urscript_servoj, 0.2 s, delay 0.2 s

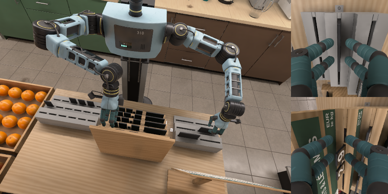R joints 110 23 -105 98 80 -75 -100, 550 -46 1104, 47 -2 -88, -88 5 -47, 19, tips 19 -18 131, 19 17 131, -19 17 131, -19 -18 131. L joints 61 80 -72 85 -94 78 2, 443 504 936, 0 0 -100, 100 -7 0, 18, tips 19 17 131, 19 -17 131, -19 -17 131, -19 18 131. Torso joints 762. Base. Camera 858 76 1754, -58 3 -82, -8 99 9
servoj([1.9281, 0.4052, -1.8243, 1.7028, 1.4011, -1.3095, -1.7498]) # right
rq_move(212) # right
set_thumb([0.019, -0.018, 0.131]) # right
set_index([0.019, 0.017, 0.131]) # right
set_middle([-0.019, 0.017, 0.131]) # right
set_ring([-0.019, -0.018, 0.131]) # right
servoj([1.0613, 1.3886, -1.2596, 1.4896, -1.6493, 1.3700, 0.0271]) # left
rq_move(213) # left
set_thumb([0.019, 0.017, 0.131]) # left
set_index([0.019, -0.017, 0.131]) # left
set_middle([-0.019, -0.017, 0.131]) # left
set_ring([-0.019, 0.018, 0.131]) # left
set_torso([0.762])
set_base([0.000, 0.000, 0.0000])

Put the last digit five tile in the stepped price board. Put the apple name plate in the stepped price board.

servoj([1.9467, 0.7828, -1.9023, 1.9817, 1.4323, -1.2898, -1.8593]) # right
set_middle([-0.019, 0.018, 0.131]) # right
servoj([1.0521, 1.3824, -1.2659, 1.4836, -1.6516, 1.3534, 0.0277]) # left
rq_move(212) # left
set_thumb([0.019, 0.018, 0.131]) # left
set_ring([-0.019, 0.019, 0.131]) # left
set_base([0.000, 0.000, -0.0001])
